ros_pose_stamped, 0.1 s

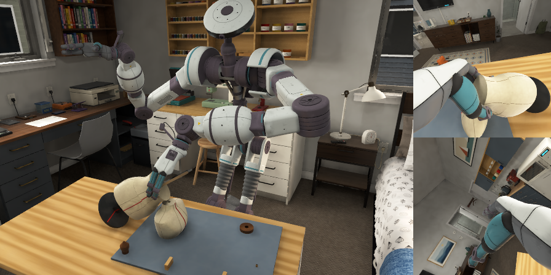R 604 -449 673, 87 49 6, 49 -87 2, 119, tips 21 -14 152, 30 130 154, 6 130 155. L 688 75 194, 13 -34 -93, -90 -43 3, 78, tips 22 -8 153, 30 -106 154, 6 -108 154. Camera 1344 821 754, -74 -57 -35, -60 80 -2
right_pose: {position: {x: 0.6036, y: -0.4494, z: 0.6734}, orientation: {x: -0.663, y: -0.181, z: -0.705, w: 0.177}}
right_gripper: {position: 0.1190}
right_thumb: {thumb_x: 0.0213, thumb_y: -0.0136, thumb_z: 0.1519}
right_index: {index_x: 0.0299, index_y: 0.1296, index_z: 0.1536}
right_middle: {middle_x: 0.0058, middle_y: 0.1303, middle_z: 0.1545}
left_pose: {position: {x: 0.6885, y: 0.0752, z: 0.1936}, orientation: {x: 0.831, y: -0.525, z: 0.150, w: 0.111}}
left_gripper: {position: 0.0783}
left_thumb: {thumb_x: 0.0216, thumb_y: -0.0084, thumb_z: 0.1531}
left_index: {index_x: 0.0301, index_y: -0.1062, index_z: 0.1545}
left_middle: {middle_x: 0.0056, middle_y: -0.1081, middle_z: 0.1542}

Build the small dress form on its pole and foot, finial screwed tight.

right_pose: {position: {x: 0.6033, y: -0.4496, z: 0.6735}, orientation: {x: -0.663, y: -0.181, z: -0.705, w: 0.177}}
right_thumb: {thumb_x: 0.0212, thumb_y: -0.0135, thumb_z: 0.1519}
right_index: {index_x: 0.0300, index_y: 0.1295, index_z: 0.1536}
right_middle: {middle_x: 0.0057, middle_y: 0.1302, middle_z: 0.1545}
left_pose: {position: {x: 0.6902, y: 0.0719, z: 0.1965}, orientation: {x: 0.832, y: -0.526, z: 0.144, w: 0.105}}
left_gripper: {position: 0.0636}
left_thumb: {thumb_x: 0.0224, thumb_y: -0.0304, thumb_z: 0.1513}
left_index: {index_x: 0.0299, index_y: -0.0906, index_z: 0.1535}
left_middle: {middle_x: 0.0056, middle_y: -0.0996, middle_z: 0.1532}
